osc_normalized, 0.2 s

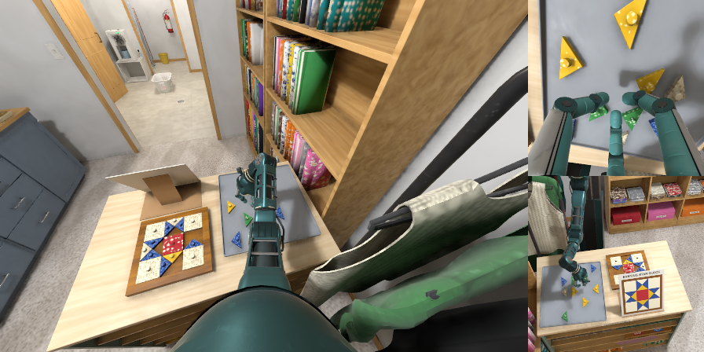R 592 53 908, -1 0 -100, -2 -100 0, 23, tips 0 -20 152, 17 10 152, -17 10 152. Base. Camera 110 -2 1571, 69 -1 -72, -2 -100 0

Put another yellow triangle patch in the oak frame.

[0.152, -0.190, -0.080, 0.009, 0.000, -0.108, 0.68, 0.000, 0.000, 0.000, 0.000, 0.000, 0.000, 0.000, 0.000, 0.000, 0.000, 0.000, 0.000]
